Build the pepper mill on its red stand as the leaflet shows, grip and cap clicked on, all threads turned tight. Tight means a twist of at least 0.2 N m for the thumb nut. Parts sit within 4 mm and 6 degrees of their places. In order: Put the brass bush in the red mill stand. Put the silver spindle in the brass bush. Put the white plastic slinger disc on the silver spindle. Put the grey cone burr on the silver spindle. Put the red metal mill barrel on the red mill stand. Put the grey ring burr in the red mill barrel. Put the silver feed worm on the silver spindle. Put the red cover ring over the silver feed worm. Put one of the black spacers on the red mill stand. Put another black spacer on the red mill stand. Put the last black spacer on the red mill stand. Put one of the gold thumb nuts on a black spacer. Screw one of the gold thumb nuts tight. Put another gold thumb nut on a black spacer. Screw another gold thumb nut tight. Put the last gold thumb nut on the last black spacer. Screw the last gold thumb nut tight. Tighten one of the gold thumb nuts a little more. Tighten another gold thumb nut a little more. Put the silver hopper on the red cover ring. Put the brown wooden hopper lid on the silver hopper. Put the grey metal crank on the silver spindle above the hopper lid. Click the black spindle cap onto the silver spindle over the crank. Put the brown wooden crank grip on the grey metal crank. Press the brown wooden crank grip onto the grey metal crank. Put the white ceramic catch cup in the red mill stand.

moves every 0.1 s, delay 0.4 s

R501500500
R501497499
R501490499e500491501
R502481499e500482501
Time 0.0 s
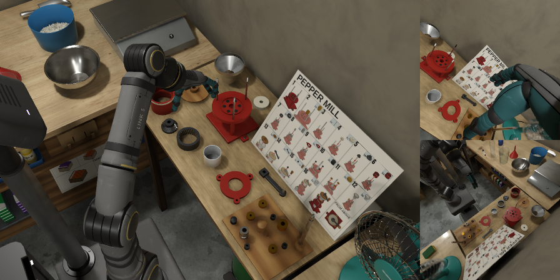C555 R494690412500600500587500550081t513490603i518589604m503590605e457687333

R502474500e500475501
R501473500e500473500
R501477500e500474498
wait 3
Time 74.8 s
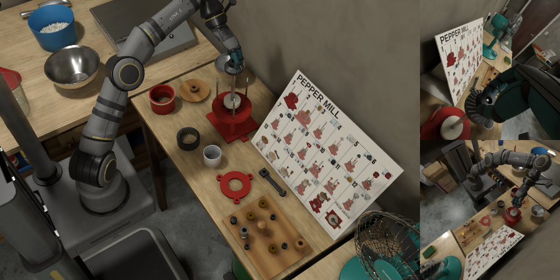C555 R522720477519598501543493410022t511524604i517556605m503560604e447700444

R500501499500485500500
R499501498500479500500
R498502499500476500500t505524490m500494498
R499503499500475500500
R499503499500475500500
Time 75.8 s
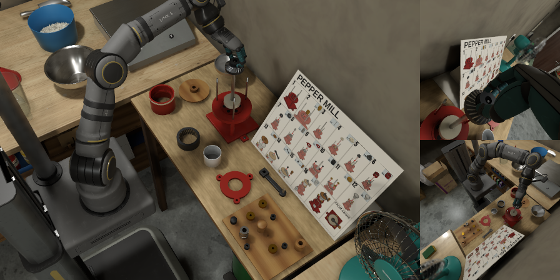C555 R522720477516599506573492432022t514524604i517556605m503559604e438690438

Rt501524491i500480492m500496500
hold
hold
R501500499501500500500
R501497498503500499500
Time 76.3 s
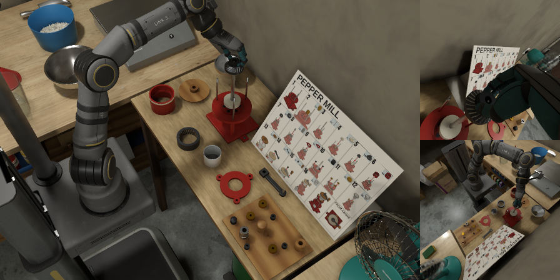C555 R521720477515599509584492447022t515524604i517556605m503559604e435685431

R501496498
R501497498502502499500
R500499499500508500500
R500501499500515500500
R501502499500521500500t503524491m501494498
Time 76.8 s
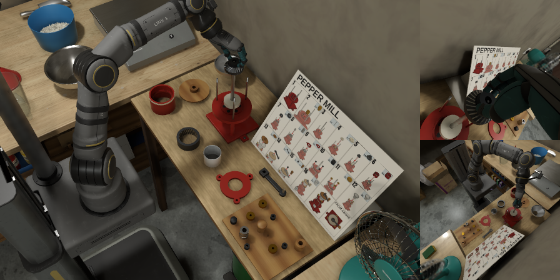C555 R521720477515598510584493447021t513524604i518556605m503559605e434685430

R502502499500524500500
R502503499500525500500
R502503500500525500500
R501503500500524500500
R501503500500523500500
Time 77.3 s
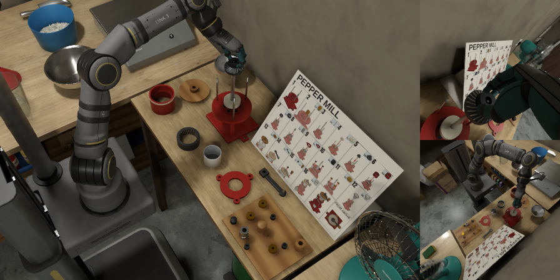C555 R521720477517598508574493434021t512524604i518556605m503560605e435687433

R501503500500517500500
hold
hold
hold
R502503500t506524491
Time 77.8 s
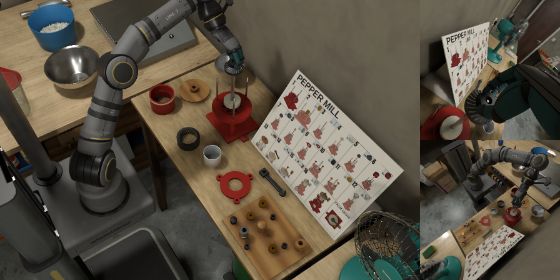C555 R522720476519598502548493413022t511524604i518556605m503560605e444697443

hold
hold
R502500501499500502500
R502497501498500502500
R503496501498500502500
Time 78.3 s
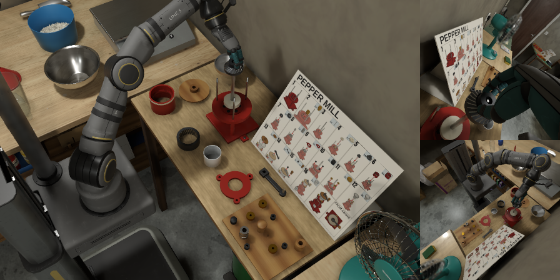C555 R522720476519598501543493410022t511524604i518556605m503560605e447700444

R502497500498498501500
R501499499499492500500
R500501499500485500500
R498501499500479500500
R498502499500476500500
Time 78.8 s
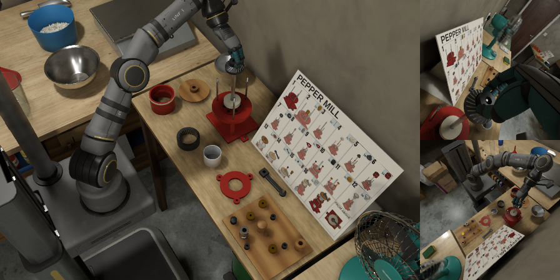C555 R522720477518598500543492410021t512523604i518556605m503559605e450703445

R499503499500475500500e470473481
R499503499500475500500
R500503499500476500500
R500503499500477501500
R500503499500483501500
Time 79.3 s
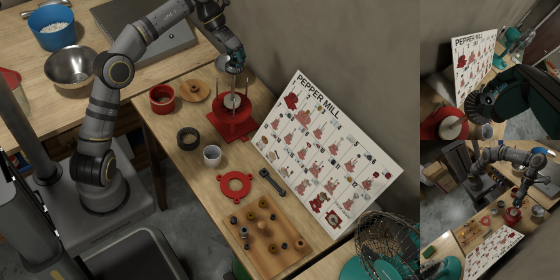C555 R522720477517598502560491421021t513523604i518556605m503559605e442695441

hold
R501503500
hold
hold
R501499499501500500500
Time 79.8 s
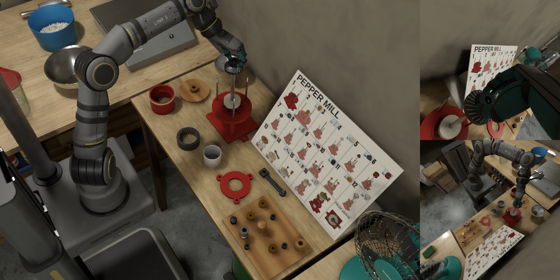C555 R521720477515599508583492445021t515523604i518556605m503559604e434686433

R501496498503500500500
hold
R501497498502502500500
R501499498501508500500
R501501499500516500500
